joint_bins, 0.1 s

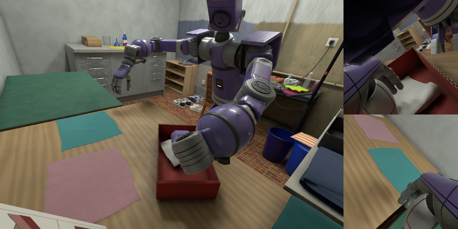R joints 106 74 -82 112 77 -50 12, 516 -275 92, -1 0 -100, 89 46 -1, 57, tips 15 11 125, 21 83 125, 4 83 126, -13 83 122. L joints 98 34 -66 33 117 -113 -119, 516 263 39, -17 -27 -95, 50 81 -32, 60, tips 15 -8 124, 21 -82 125, 4 -82 125, -12 -83 121. Torso joints 375. Base. Camera 811 562 406, -55 -70 -46, -81 58 8

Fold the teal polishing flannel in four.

128 128 128 128 128 128 128 150 128 128 128 128 128 128 128 128 128 128 128 128 130 133 123 137 134 131 132 148 128 128 128 128 128 128 128 128 128 128 128 128 128 128 128 128
